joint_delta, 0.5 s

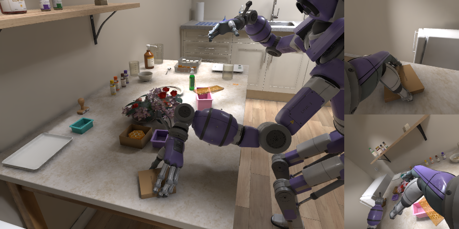R joints 75 61 -16 126 -87 54 -105, 476 -108 344, -6 94 -34, 100 4 -4, 96, tips 15 -12 123, 21 106 124, 4 106 125, -13 107 122. L joints 64 26 -5 74 -30 -94 119, 581 522 20, 45 39 -81, 51 -85 -13, 95, tips 16 7 124, 21 -101 126, 4 -106 125, -12 -106 122. Torso joints 328. Camera 359 1018 526, 28 -84 -47, -95 -30 -2

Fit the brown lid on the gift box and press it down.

R499500501500501500500500 L513506497524504474476479t499488502i500504500m500509501r500504501
